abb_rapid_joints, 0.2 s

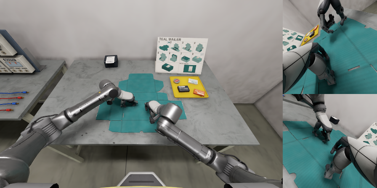R joints 13 25 -48 124 6 -72 42, 498 -44 48, 5 19 -98, 93 36 11, 27, tips 15 21 122, 16 81 124, 6 47 80, -11 44 72. L joints 35 34 -45 99 66 -64 -31, 586 86 6, 1 -1 -100, -17 99 -1, 26, tips 15 -21 122, 17 -81 123, 6 -47 80, -11 -44 71. Torso joints 794. Base. Head 0 49. Camera 127 0 670, 66 0 -75, 0 -100 0
T_ROB_R: MoveAbsJ [13.0,24.5,-47.5,123.6,6.3,-72.2,42.4], vmax, fine, tool0;
T_ROB_R: g_MoveTo 27.0;
T_ROB_R: Set_thumb [14.8,20.9,122.1];
T_ROB_R: Set_index [16.4,80.9,124.0];
T_ROB_R: Set_middle [6.3,47.2,80.0];
T_ROB_R: Set_ring [-10.8,43.6,71.5];
T_ROB_L: MoveAbsJ [34.5,33.7,-45.3,98.8,66.3,-63.8,-30.8], vmax, fine, tool0;
T_ROB_L: g_MoveTo 26.4;
T_ROB_L: Set_thumb [14.9,-21.1,122.1];
T_ROB_L: Set_index [16.6,-80.6,123.3];
T_ROB_L: Set_middle [6.5,-46.8,80.2];
T_ROB_L: Set_ring [-10.6,-43.7,71.2];
Set_torso [793.7];
Set_base [0.0,0.0,0.0];
Set_head [0.0,49.0];

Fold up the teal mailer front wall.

T_ROB_R: MoveAbsJ [5.2,24.6,-48.2,130.8,1.0,-72.6,45.1], vmax, fine, tool0;
T_ROB_R: g_MoveTo 27.2;
T_ROB_R: Set_thumb [14.6,21.4,122.1];
T_ROB_R: Set_index [16.1,81.0,124.0];
T_ROB_R: Set_middle [6.3,46.5,80.1];
T_ROB_R: Set_ring [-10.8,43.8,71.5];
T_ROB_L: MoveAbsJ [34.1,33.1,-46.0,96.9,66.2,-63.2,-32.0], vmax, fine, tool0;
T_ROB_L: g_MoveTo 29.1;
T_ROB_L: Set_thumb [14.8,-22.0,124.1];
T_ROB_L: Set_index [15.6,-86.4,126.4];
T_ROB_L: Set_middle [6.5,-46.8,79.5];
T_ROB_L: Set_ring [-10.6,-43.6,70.6];
Set_torso [792.6];
Set_base [0.0,-0.1,0.0];
Set_head [0.1,49.0];
